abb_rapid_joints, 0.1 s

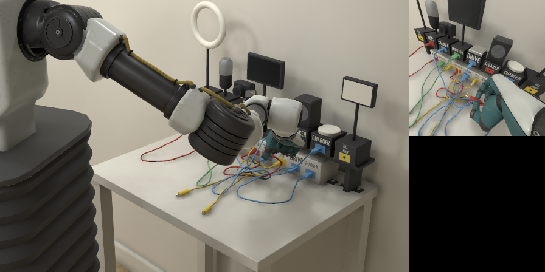R joints -14 63 98 68 -36 28, 432 -470 93, 11 40 -91, 96 -27 0, 0, tips 18 35 106, 19 55 108, 6 45 62, -10 43 56, -22 41 51. Torso joints 422. Base. Camera -1012 -816 809, 86 31 -41, 34 -94 1
MoveAbsJ [-14.2,63.4,98.1,67.8,-36.4,27.9], vmax, fine, tool0;
g_MoveTo 0.0;
Set_thumb [18.2,35.5,105.9];
Set_index [18.8,54.5,107.5];
Set_middle [6.4,45.2,62.5];
Set_ring [-10.4,43.1,55.6];
Set_little [-21.9,41.4,51.3];
Set_torso [422.1];
Set_base [0.0,0.0,0.0];

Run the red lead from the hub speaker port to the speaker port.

MoveAbsJ [-16.1,60.9,100.5,52.6,-35.6,46.1], vmax, fine, tool0;
Set_thumb [19.3,40.8,103.6];
Set_index [20.1,50.1,105.2];
Set_middle [6.4,44.5,63.1];
Set_ring [-10.6,43.5,55.3];
Set_little [-21.5,41.3,51.3];
Set_base [0.0,-0.1,0.0];
